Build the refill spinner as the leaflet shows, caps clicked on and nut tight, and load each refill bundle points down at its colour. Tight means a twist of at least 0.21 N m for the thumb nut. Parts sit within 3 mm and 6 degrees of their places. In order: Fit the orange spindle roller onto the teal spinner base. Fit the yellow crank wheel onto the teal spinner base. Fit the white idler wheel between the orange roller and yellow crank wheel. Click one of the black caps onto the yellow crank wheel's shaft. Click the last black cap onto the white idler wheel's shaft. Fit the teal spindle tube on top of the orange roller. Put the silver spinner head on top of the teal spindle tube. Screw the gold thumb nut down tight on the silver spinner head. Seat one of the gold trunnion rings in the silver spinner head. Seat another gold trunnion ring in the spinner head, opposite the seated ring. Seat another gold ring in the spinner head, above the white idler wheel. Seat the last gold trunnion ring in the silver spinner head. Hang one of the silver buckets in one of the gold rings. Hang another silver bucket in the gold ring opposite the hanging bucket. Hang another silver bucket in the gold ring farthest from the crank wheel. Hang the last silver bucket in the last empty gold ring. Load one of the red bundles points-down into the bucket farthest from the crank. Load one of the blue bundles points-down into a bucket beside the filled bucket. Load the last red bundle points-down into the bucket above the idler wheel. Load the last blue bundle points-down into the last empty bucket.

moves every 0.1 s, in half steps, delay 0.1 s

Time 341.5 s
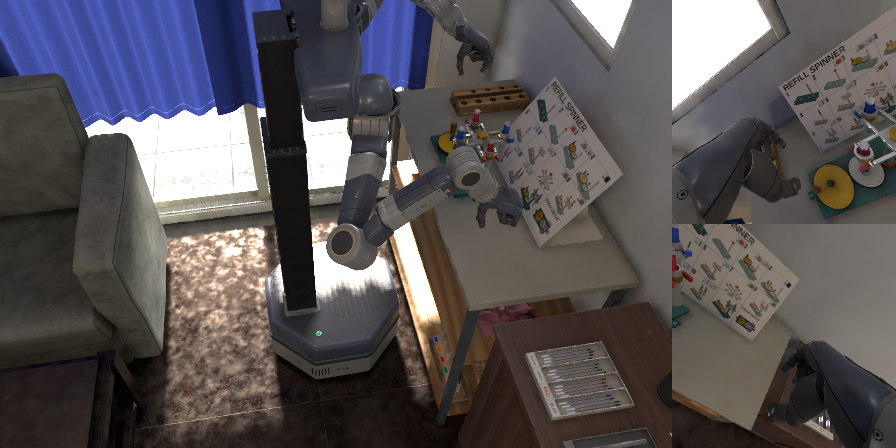C549 R588757475500600500599500517033t515514624i515579625m507544574r490540566l478540560e502751450 L592743611502600494402500481032t515486624i515421626m506456574r490460566l479461559e536704682

L488516525508502502500
L494514511504500501500
hold
hold
hold
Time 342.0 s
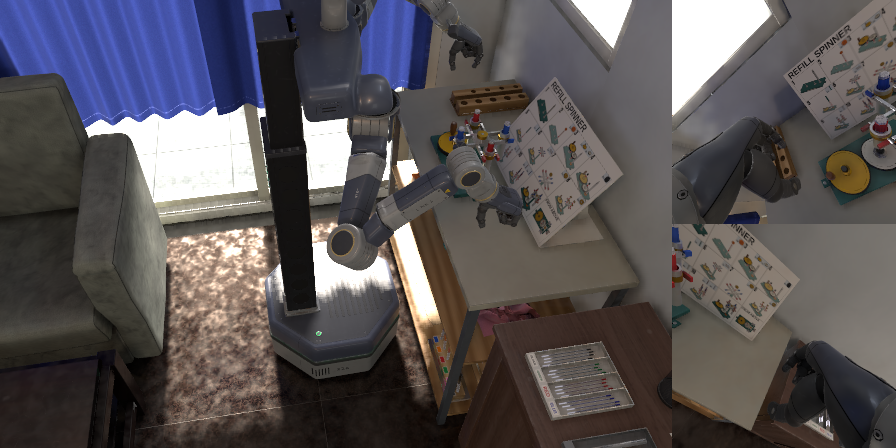C549 R589758475500600500599500517033t515514624i515579625m507544574r490540566l478540560e503751450 L589745618500600500401500483032t515486624i515421626m506456574r490460566l479461559e531705685

hold
hold
hold
L498500499
hold
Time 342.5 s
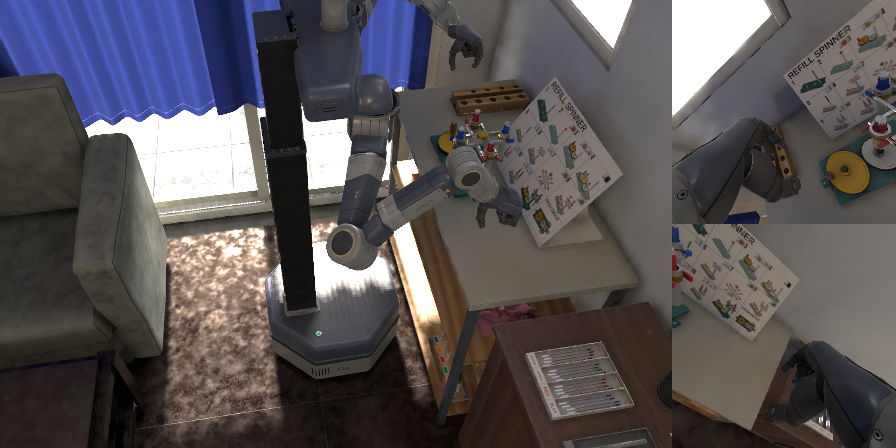C549 R588757475500600500599500517033t515514624i515579625m507544574r490540566l478540560e502751450 L589745618500600500402500483032t515486624i515421626m506456574r490460566l479461559e531705685

hold
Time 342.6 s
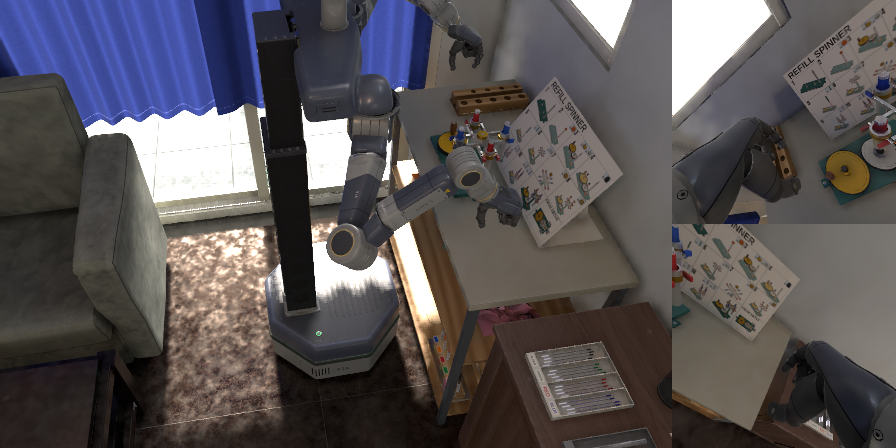C549 R588757475500600500599500517033t515514624i515579625m507544574r490540566l478540560e502751450 L589745618500600500402500483032t515486624i515421626m506456574r490460566l479461559e531705685

hold
hold
hold
hold
hold
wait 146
done
